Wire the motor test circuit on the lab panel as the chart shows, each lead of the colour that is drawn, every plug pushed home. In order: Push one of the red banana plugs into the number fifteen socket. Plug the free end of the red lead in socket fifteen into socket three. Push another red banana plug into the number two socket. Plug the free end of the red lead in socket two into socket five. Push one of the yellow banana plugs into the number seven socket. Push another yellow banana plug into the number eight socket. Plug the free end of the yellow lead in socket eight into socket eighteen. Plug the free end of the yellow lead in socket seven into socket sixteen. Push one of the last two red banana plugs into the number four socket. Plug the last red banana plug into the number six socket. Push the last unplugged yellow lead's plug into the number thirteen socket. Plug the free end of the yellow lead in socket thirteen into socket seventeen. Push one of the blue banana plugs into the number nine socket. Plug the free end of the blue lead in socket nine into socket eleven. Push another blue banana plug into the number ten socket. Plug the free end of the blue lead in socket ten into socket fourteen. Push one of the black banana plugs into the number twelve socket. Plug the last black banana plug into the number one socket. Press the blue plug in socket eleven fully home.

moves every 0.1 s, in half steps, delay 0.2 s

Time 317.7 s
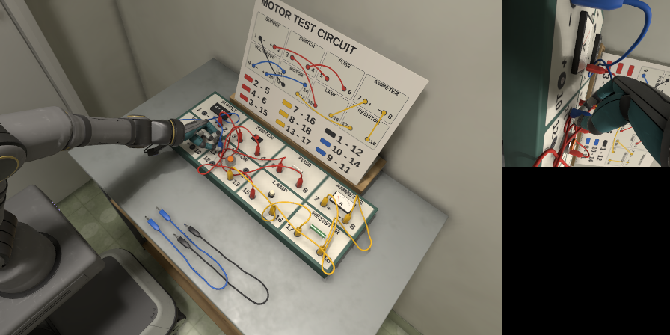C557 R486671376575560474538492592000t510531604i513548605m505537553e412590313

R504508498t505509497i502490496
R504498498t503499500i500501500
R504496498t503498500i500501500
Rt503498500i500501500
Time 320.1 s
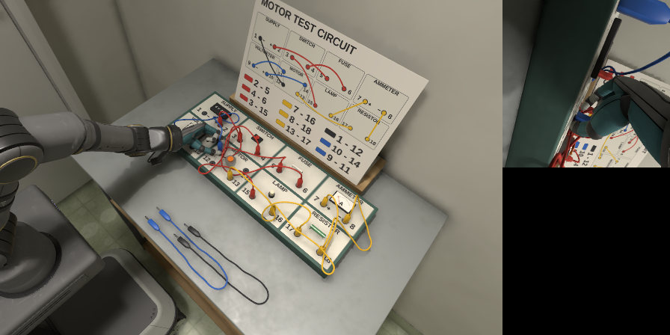C557 R487673376586546477528495596013t513521605i513557606m506537562e416593315

R498492498505514516500
R496480498508526527500
R496470498510530531500
R496472500510522527500
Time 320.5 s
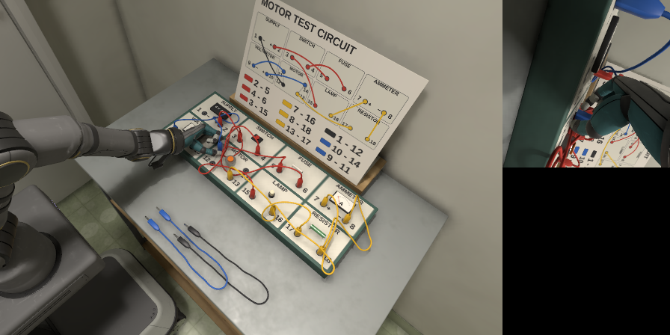C557 R487673376585549480526495596012t513523604i513557606m506537562e415591313

Rt499499500
R498492502504506508500
R500496500
hold
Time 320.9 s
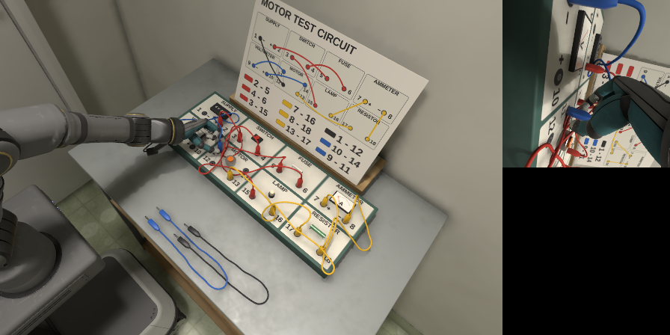C557 R486670375575561473537495593012t513522604i513557606m506537562e410589313

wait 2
R502500500
Rt500503500i500496500
Rt500505500i500494500
hold
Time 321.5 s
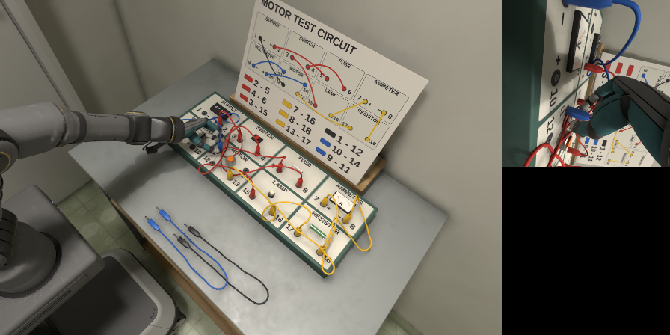C557 R486669375574561473538495592013t513522604i513557606m506537562e410589313

Rt500504500i501494500
Rt500504500i501494500
Rt500504500i501494500
Rt500504500i500499499
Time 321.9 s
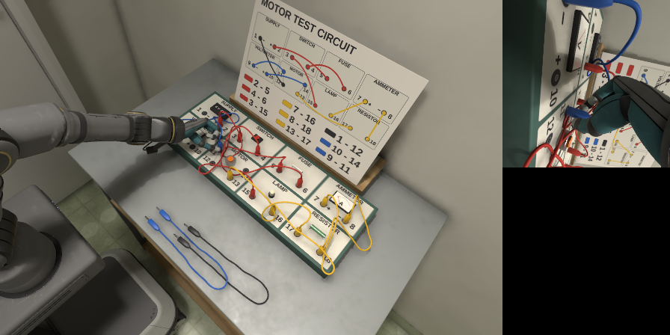C557 R486669375574561473538495592005t513527604i513551606m506537562e410589313

Rt500507498i501490497
Rt502520491i504477489m500500498
Rt504531483i507467480m500500497
Rt505533481i508465477
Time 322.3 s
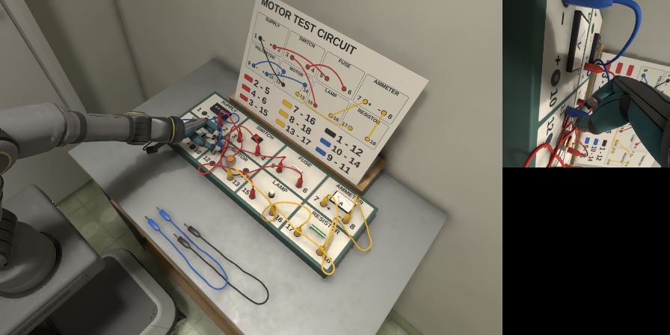C557 R486669375574561473538495592002t513529605i513549606m505537562e410589313

Rm500500497
hold
Rm500500497
hold
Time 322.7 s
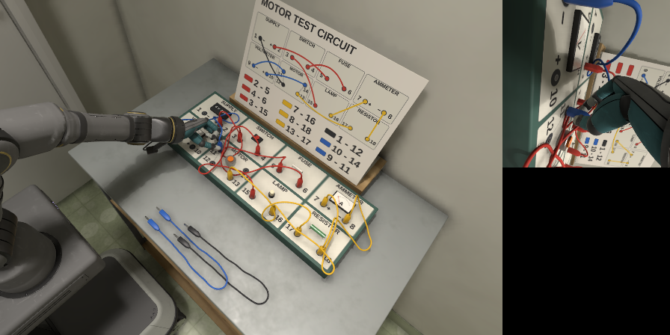C557 R486669375574561473538495592000t513530604i513548605m506537559e410589313

hold
Rm500500498
R500504498
R500506498
R500512498m500500498
R500516500
R500520500
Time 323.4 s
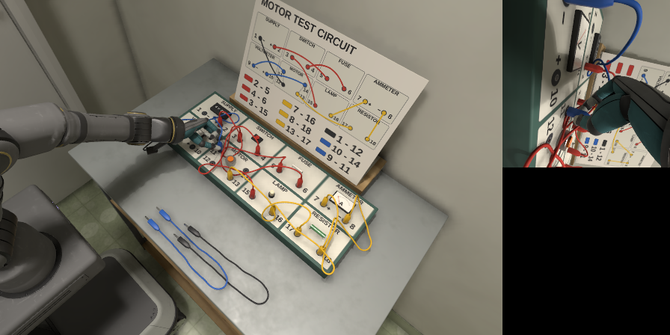C557 R486669375575561473538495592000t513530604i513548606m506537555e410589313

R500522498
R502524498
hold
R502516498t506525488i506472485m500501499
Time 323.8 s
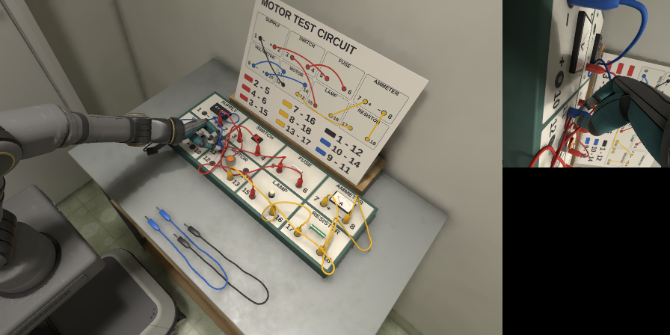C557 R486670376575560473538494592000t511531603i513548606m506537554e411589314

R502504498t503509497i502490496m500500499
R502494496t502499500i500501500m500499500
R502492496t503498500i500501500m500499501
Rt502498500i500501500
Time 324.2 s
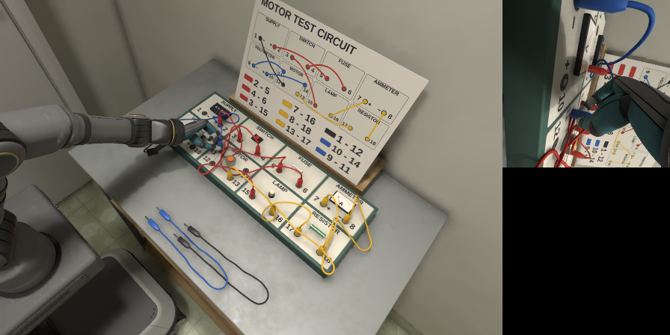C557 R486671376575560473538494592000t508531603i513549606m506538553e412590314

Rt502498500i500501499
Rt501495500i499505499m500500501
Rt501493501i499507499m500500503
Rt501495501
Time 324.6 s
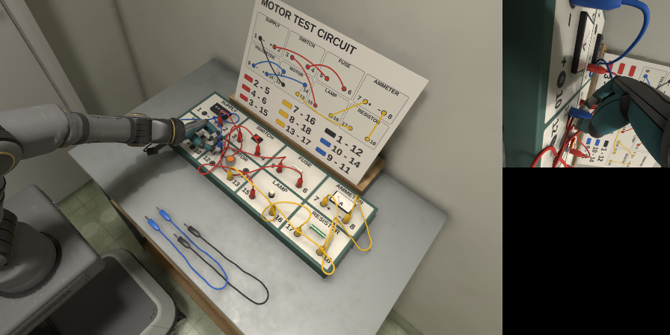C557 R486671375574561473538495592003t510528603i513551606m506537554e411589313

R500500500500500498500t502497501i500503500m500500506
R494508506497500490500
R489514509491500481500i500499500
R489520513487500475500
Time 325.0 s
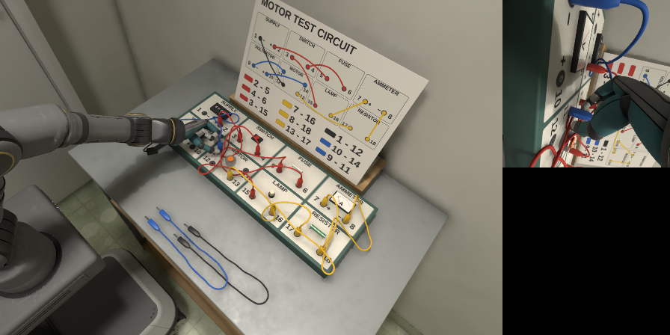C557 R486670375574561473538495592013t511522604i512558605m506537557e411589313

R491520512489500475500m499500502
R500516506491500481500
R506508500
R512502497498494494500
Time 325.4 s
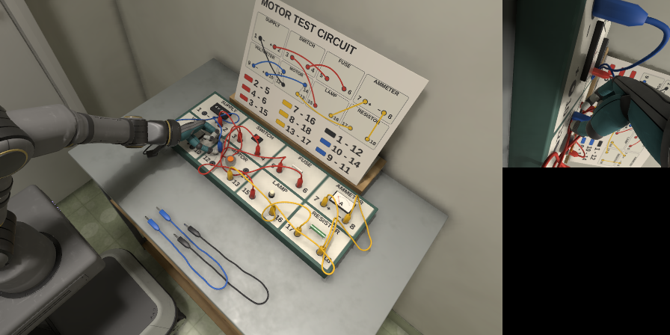C557 R485672377580552470538495593013t513522604i512557605m506536561e414591316

R514502493500486498500
R517502491500472498500
R513502491500460496500
R511502491498462496500
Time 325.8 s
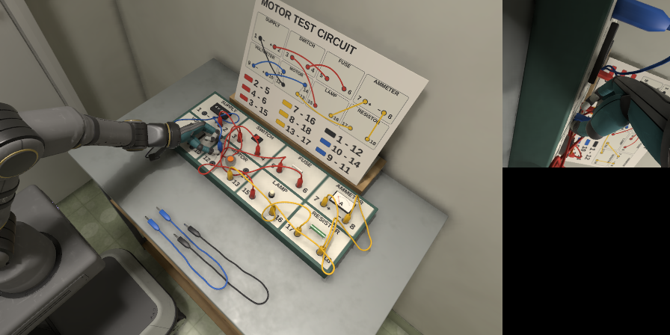C557 R486673377583547471535495593013t512522604i512557605m505536562e415593317

R506500492500472500500
R502496496502498508500
R498488498505520516500
R498480498506536526500t500499501
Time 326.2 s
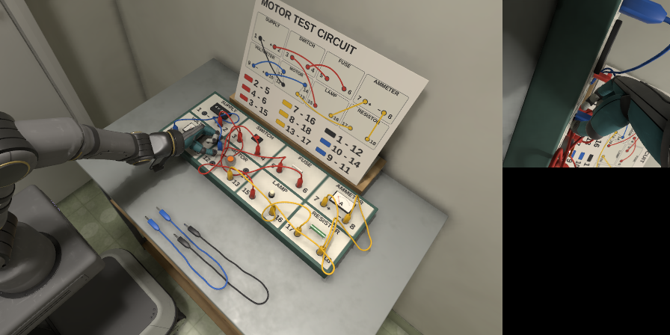C557 R487673376588545486518495598012t513522604i512557605m505536562e415592313

R496474498510538531500t499501501i500498501
R496478500508530527500t499504500i500496500
Rt500506500i501495500
Rt500506500i501494500
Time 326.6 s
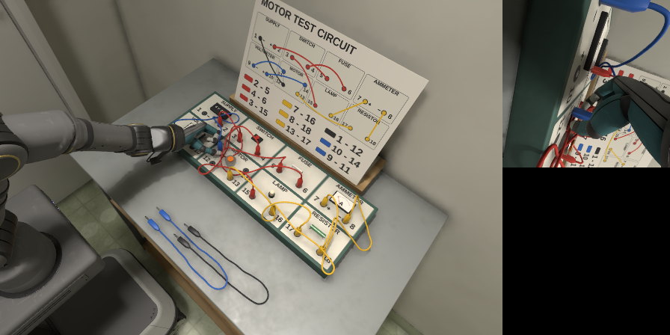C557 R487671375581555477531495595012t513522605i512557605m505536562e412590314

Rt500505500i500495500
Rt500505500i500495500
Rt500505500i500499500
Rt500507498i501492498
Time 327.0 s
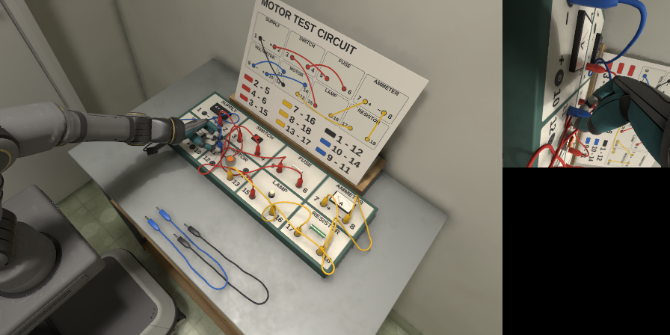C557 R486670375574561472538495592003t513528605i513552606m505536562e410589314

Rt502520491i504479491m500500498
Rt505531482i507468481m500500497
Rt505534479i508466478
Rt505534480m500500497
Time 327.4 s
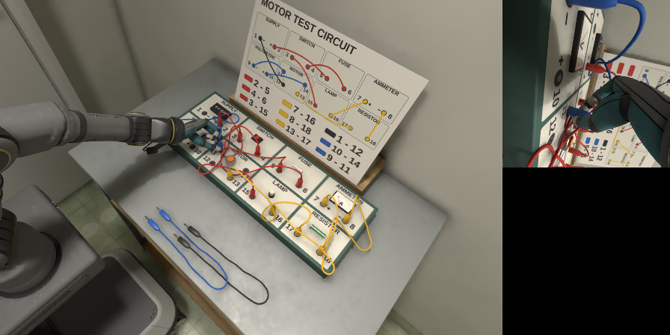C557 R486670375574561472538495592000t513530605i513550606m505536562e410589314

Ri507467479
Rm500500497
hold
hold
Rm500500498
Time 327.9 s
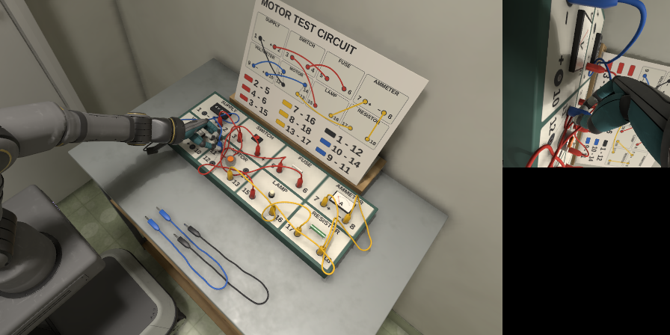C557 R486670375574561472538495592000t513531604i514549605m505537557e410589314

R500502500
R500506500
R500510500m500500498
R500514500
R500518500
R500520500m500501499
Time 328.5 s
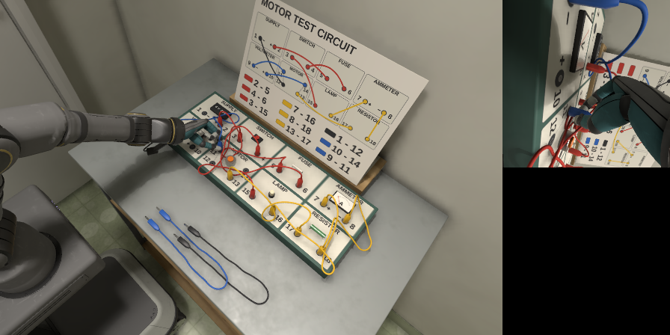C557 R486670375575561473538495592000t512532604i514549605m505537554e410589314

R500522498
R500520498
R500516498t508526487i505473486
R502506498t504509497i502490497
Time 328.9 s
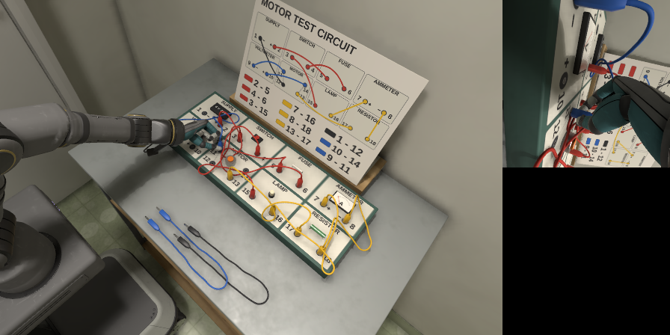C557 R486671375575560473538494592000t508532603i513549605m505538553e411589315

R502496498t502499500i500501500
R502494498t502498500
R502494498500500502500t502498500i500501499
Rt501498500i499502499
